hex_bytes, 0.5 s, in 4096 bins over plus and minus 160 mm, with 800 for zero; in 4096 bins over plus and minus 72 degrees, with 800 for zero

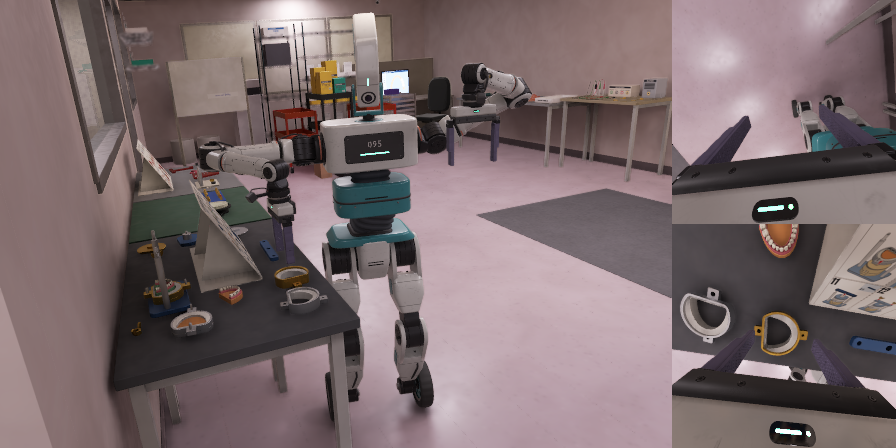R -196 546 1382, 0 100 0, -37 0 93, 107. L 408 325 1516, 0 100 0, -99 0 -14, 128. Base. Camera 1498, -2 32 95, 100 7 0

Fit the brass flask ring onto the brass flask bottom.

7917B29D78008017CB2A78008008008008008000007FC7FF800
